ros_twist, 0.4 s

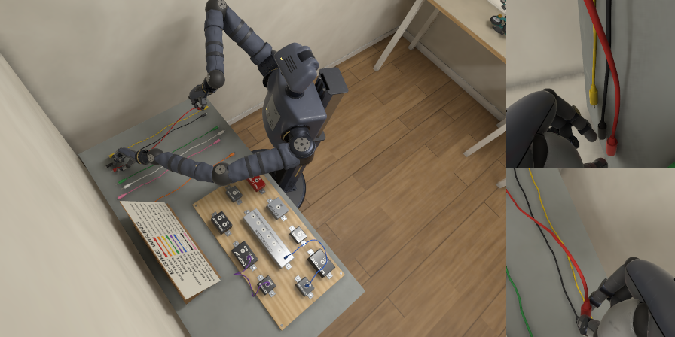R 413 -130 179, -18 10 -98, 82 -53 -20, 0, tips 16 42 123, 15 63 128, 7 45 63, -10 43 56, -21 38 54. L 822 18 30, 78 27 -56, -34 94 -2, 10, tips 15 -29 124, 15 -65 125, 6 -43 74, -10 -40 66, -22 -39 59. Base. Camera 559 775 1448, -22 -40 -89, -96 24 12

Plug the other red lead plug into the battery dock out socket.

right_twist: {linear: {x: 0.000, y: 0.000, z: 0.000}, angular: {x: 0.00, y: 0.00, z: 0.00}}
right_gripper: {position: 0.000}
right_thumb: {thumb_x: 0.000, thumb_y: 0.000, thumb_z: 0.000}
right_index: {index_x: 0.000, index_y: 0.000, index_z: 0.000}
right_middle: {middle_x: 0.000, middle_y: 0.000, middle_z: 0.000}
right_ring: {ring_x: 0.000, ring_y: 0.000, ring_z: 0.000}
right_little: {little_x: 0.000, little_y: 0.000, little_z: 0.000}
left_twist: {linear: {x: 0.006, y: 0.002, z: -0.046}, angular: {x: 0.00, y: 0.00, z: 0.00}}
left_gripper: {position: 0.010}
left_thumb: {thumb_x: 0.000, thumb_y: 0.000, thumb_z: 0.000}
left_index: {index_x: 0.000, index_y: 0.000, index_z: 0.000}
left_middle: {middle_x: 0.000, middle_y: 0.000, middle_z: 0.000}
left_ring: {ring_x: 0.000, ring_y: 0.000, ring_z: 0.000}
left_little: {little_x: 0.000, little_y: 0.000, little_z: 0.000}
cmd_vel: {linear: {x: 0.000, y: 0.000}, angular: {z: 0.000}}
